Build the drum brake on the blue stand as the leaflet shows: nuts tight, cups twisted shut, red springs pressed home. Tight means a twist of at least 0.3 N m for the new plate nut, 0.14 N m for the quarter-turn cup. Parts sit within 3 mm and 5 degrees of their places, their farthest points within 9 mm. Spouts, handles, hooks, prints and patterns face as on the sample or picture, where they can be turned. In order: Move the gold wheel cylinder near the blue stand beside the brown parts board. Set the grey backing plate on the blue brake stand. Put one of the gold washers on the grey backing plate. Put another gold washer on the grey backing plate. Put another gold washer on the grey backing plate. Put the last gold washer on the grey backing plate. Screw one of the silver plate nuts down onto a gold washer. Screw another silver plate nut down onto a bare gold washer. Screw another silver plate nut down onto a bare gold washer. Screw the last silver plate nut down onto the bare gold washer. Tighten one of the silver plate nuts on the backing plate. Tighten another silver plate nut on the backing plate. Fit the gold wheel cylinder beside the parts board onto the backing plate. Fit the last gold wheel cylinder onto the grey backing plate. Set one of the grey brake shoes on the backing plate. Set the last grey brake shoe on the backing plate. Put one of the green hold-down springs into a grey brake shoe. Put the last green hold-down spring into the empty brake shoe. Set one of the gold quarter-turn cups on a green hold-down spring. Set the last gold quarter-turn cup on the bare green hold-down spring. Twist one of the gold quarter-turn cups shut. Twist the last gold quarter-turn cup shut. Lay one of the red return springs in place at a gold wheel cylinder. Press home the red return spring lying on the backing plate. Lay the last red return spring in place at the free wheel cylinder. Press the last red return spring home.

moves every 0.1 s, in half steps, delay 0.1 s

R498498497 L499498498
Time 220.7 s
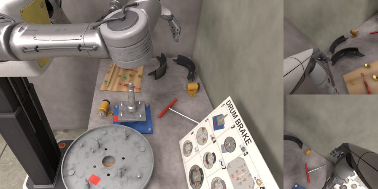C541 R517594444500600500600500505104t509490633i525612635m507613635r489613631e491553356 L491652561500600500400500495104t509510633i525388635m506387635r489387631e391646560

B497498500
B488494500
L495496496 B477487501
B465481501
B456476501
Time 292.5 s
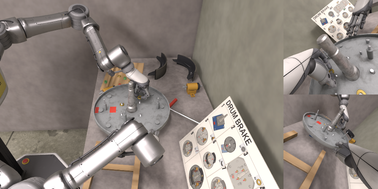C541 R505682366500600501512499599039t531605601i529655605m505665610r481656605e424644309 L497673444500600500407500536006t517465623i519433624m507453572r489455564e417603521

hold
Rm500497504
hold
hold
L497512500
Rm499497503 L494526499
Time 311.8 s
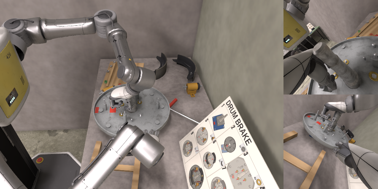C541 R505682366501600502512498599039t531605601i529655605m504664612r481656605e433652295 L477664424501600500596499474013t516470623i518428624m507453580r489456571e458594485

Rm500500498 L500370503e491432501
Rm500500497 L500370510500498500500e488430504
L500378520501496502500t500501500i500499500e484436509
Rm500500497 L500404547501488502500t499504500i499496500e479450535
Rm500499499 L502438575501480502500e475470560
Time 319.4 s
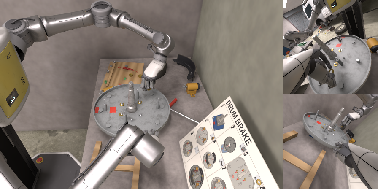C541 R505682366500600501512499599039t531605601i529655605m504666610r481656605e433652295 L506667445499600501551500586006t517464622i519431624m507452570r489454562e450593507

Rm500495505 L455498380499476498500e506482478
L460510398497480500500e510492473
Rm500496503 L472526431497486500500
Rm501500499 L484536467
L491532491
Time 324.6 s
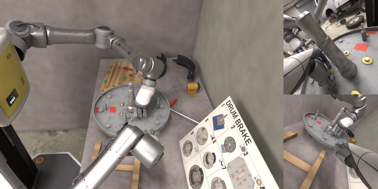C541 R505682366500600501512499599039t531605601i529655605m505666610r481656605e433652295 L499682423500600500537500593013t516470622i518428624m507453580r489456571e449624506

hold
L499478506500498500500
L501460514500492500500
L506456545500480500500
Rm500498502 L512468581500466500500
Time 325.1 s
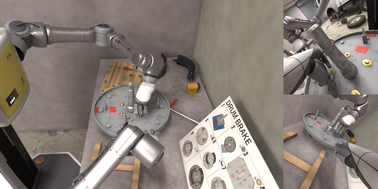C541 R505682366500600501512499599039t531605601i529655605m505666610r481656605e433652295 L499676427500600500531500595013t516470622i518428624m507453580r489456571e448620510

L518480613500452500500
L521488631499442498500
L521492638500440500500e433486591
L521492638500440500500e431482582
L521492638500438500500e434476573
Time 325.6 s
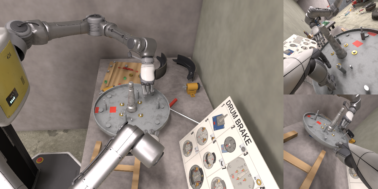C541 R505682366500600501512499599039t531605601i529655605m505665610r481656605e433652295 L505673459500600500483500598013t516470622i518428624m507453580r489456571e432616534

L516496637500438500500e432476567
Rm500499501 L507496639500436500500
L496498637502436499500
L483500636502434499500
L470502633502432499500
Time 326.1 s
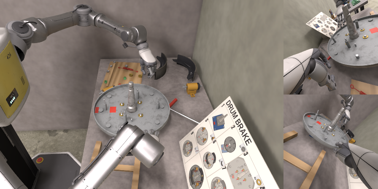C541 R505682366500600501512499599039t531605601i529655605m505665610r481656605e433652295 L506672495500600500432500573013t516470622i518428624m507453580r489456571e411610551

L455504629500432500500
L443508626500432500500
L433510618500434500500
L422512611500434500500
Rm500499502 L412514603502436499500
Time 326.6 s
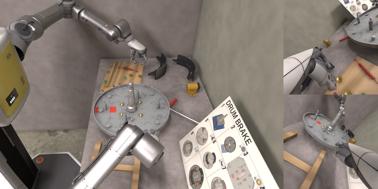C541 R505682366500600501512499599039t531605601i529655605m505665610r481656605e433652295 L489675530500600499401500516013t516470622i518428624m507453580r489456571e385602561

L404516599502438499500
Rm500500501 L401516594500440500500
L401516594500440500500
Rm500501499 L402516593501438502500
L403520591501440502500
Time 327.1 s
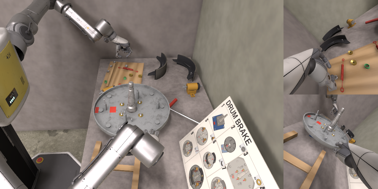C541 R505682366500600501512499599039t531605601i529655605m505666610r481656605e433652295 L466679552500600500405500468013t516470622i518428624m507453580r489456571e364588562

Rm500499501 L415526577500448500500
Rm500499501 L433534561500460500500
Rm500500499 L460540537500476500500
L483538515
Rm500499500 L494526499
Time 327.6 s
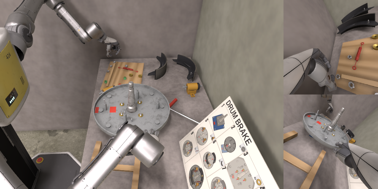C541 R505682366500600501512499599040t531605601i529655605m505666609r481656605e433652295 L452688565500600500419500441013t516470622i518428624m507453580r489456571e360585561

Rm500499501 L496508498501498502500
Rm500499502
Rm500498502 L499496498500500500500
Rm500499502
hold
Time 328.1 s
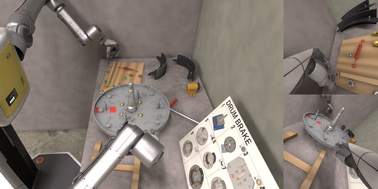C541 R505682366500600501512499599039t531605601i529655605m505666610r481656605e433652295 L452690566500600500419500441013t516470622i518428624m507453580r489456571e360586562

hold
Rm500500499
Rm500499500 L499496496
Rm500500499 L498496494
Rm500499501
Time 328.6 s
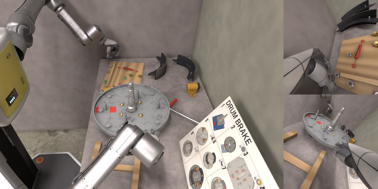C541 R505682366500600501512499599039t531605601i529655605m505666609r481656605e433652295 L452690565500600500419500441013t516470622i518428624m507453580r489456571e360586562

Rm500498502
Rm500498503
hold
L499506498
L499520498
L497532500
L497534500
